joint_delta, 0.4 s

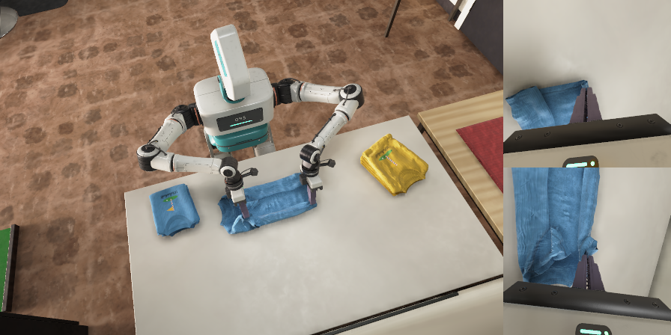R joints 116 30 -103 104 -88 74 -14, 520 -84 90, 39 7 -92, 92 -5 38, 3. L joints 120 44 -116 108 91 -70 -28, 526 207 49, 35 0 -94, 94 1 35, 3. Torso joints 201. Base. Camera 1013 -99 1344, -49 7 -87, 26 96 -7

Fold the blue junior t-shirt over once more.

R533517472665433496526499 L519546478627389523610499 B500500500
